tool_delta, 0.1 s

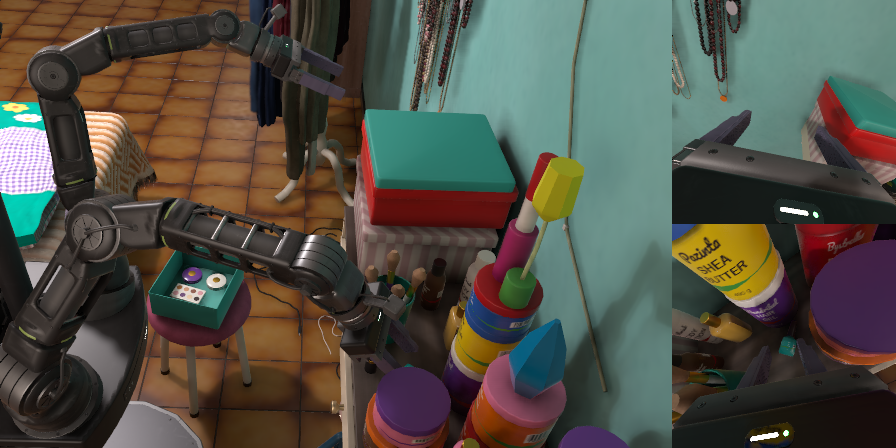R 179 806 608, 59 81 2, -24 20 -95, 45. L 57 644 1220, 93 37 -1, 2 -6 -100, 109. Camera 1982, 5 65 76, 100 -8 0

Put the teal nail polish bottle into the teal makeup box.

R498501505499499500500 L500500500500500500500
